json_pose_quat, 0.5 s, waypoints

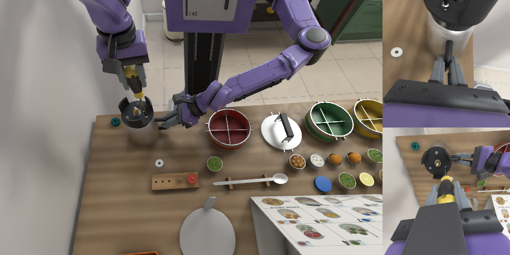R 548 -198 288, 0 0 -100, -25 97 0, 33. L 526 -142 61, 6 -76 -64, -100 -9 0, 14. Base. Camera 896 -50 674, -50 -1 -87, -3 100 1
{"right": {"position": [0.548, -0.198, 0.288], "rotation": [0.002, -0.127, 0.992, 0.002], "gripper": 0.033}, "left": {"position": [0.526, -0.142, 0.061], "rotation": [0.286, 0.668, -0.612, 0.311], "gripper": 0.014}, "base": [0.000, 0.000, 0.000]}

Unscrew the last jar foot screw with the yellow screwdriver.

{"right": {"position": [0.549, -0.198, 0.290], "rotation": [-0.001, 0.497, 0.868, 0.002], "gripper": 0.000}, "left": {"rotation": [0.286, 0.667, -0.613, 0.313], "gripper": 0.000}, "base": [0.000, 0.000, -0.001]}
